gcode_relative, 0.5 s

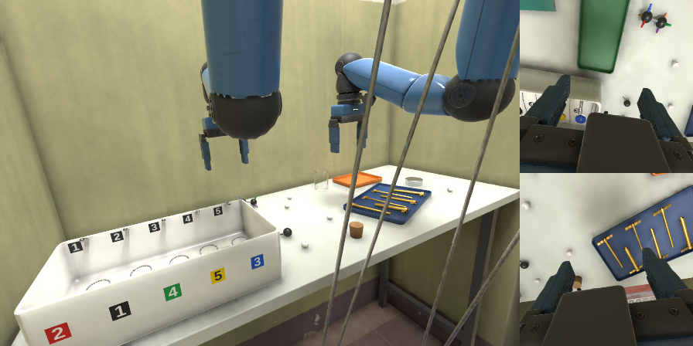R 409 -213 189, 0 0 -100, 0 -100 0, 94. L 486 146 188, 0 0 -100, 0 -100 0, 94. Base. Camera -148 331 322, 88 -39 -26, -42 -90 -8

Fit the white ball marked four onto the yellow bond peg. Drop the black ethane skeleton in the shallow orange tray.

T1 G91 G1 X0.1 Y0.0 Z-48.9
T2 G91 G1 X0.3 Y0.1 Z-48.4
